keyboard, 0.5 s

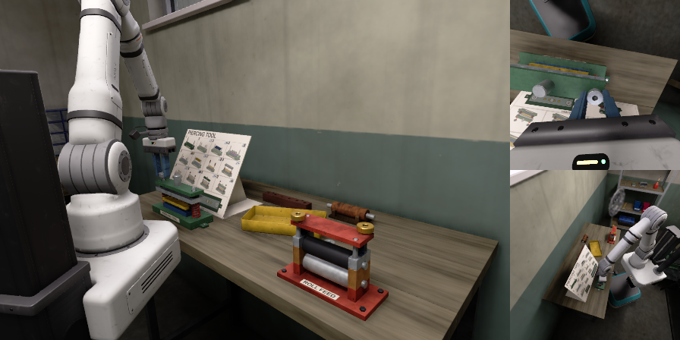R -332 266 1052, 0 100 0, -85 0 52, 28. Base. Camera 402, -1 25 97, 100 5 0

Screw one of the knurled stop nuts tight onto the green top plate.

> f5 e28 x28
